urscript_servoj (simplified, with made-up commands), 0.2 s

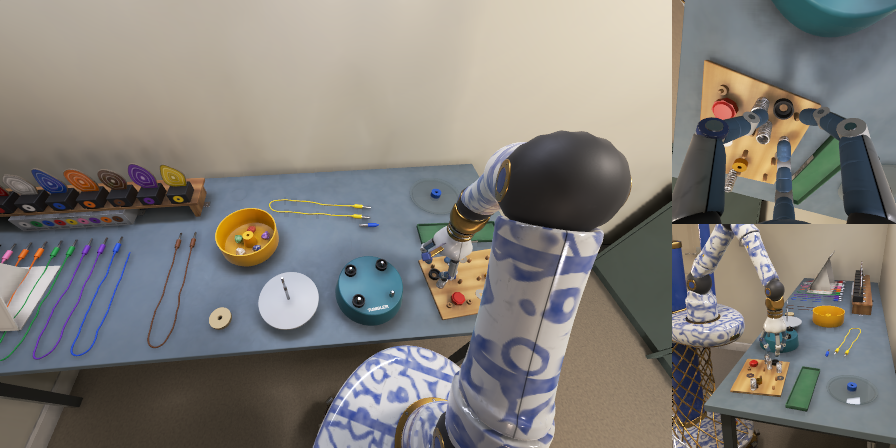R joints -15 30 -13 116 12 35 -27, 470 30 74, 0 1 -100, 94 35 0, 42, tips 0 -29 147, 25 14 146, -25 14 146. Torso joints 585. Base. Head 19 52. Camera 11 175 752, 58 20 -79, 32 -95 0
servoj([-0.2628, 0.5254, -0.2324, 2.0217, 0.2137, 0.6171, -0.4751])
rq_move(180)
set_thumb([0.000, -0.029, 0.147])
set_index([0.025, 0.014, 0.146])
set_middle([-0.025, 0.014, 0.146])
set_torso([0.585])
set_base([0.000, 0.000, 0.0000])
set_head([0.3277, 0.9092])

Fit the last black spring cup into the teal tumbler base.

servoj([-0.2913, 0.5402, -0.2636, 2.0201, 0.2488, 0.6105, -0.3536])
set_index([0.025, 0.015, 0.146])
set_middle([-0.026, 0.014, 0.146])
set_base([0.000, 0.000, -0.0001])
